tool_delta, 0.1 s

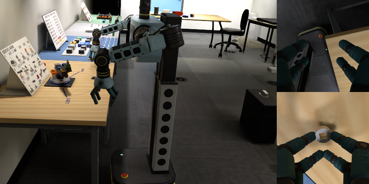R -315 629 2193, -8 100 3, -36 0 -93, 22, tips 19 -18 131, 19 20 131, -19 7 127, -19 -5 127. L -127 538 1215, 4 98 18, -98 0 22, 54, tips 19 35 131, 19 -35 131, -19 -35 131, -19 35 131. Base. Camera 674, 2 37 93, 100 -6 0

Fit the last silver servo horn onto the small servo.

R520573472497500467485t500510497i500482494m500495498r500506497 L500500500500500500500t500499500i500500500m500500500r500500500 B500500500
